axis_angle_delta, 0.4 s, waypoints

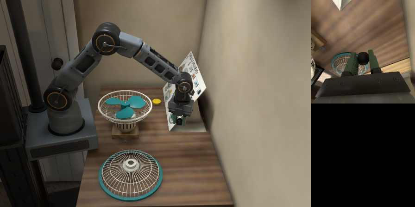R 529 -164 175, 1 -1 -100, 79 -61 1, 29. Base. Camera 96 -1012 901, 29 77 -56, 95 -32 5

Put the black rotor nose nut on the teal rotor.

position: -7.8 7.7 2.6; rotation: 0.00 0.02 1.00 45.0; gripper: 2.2
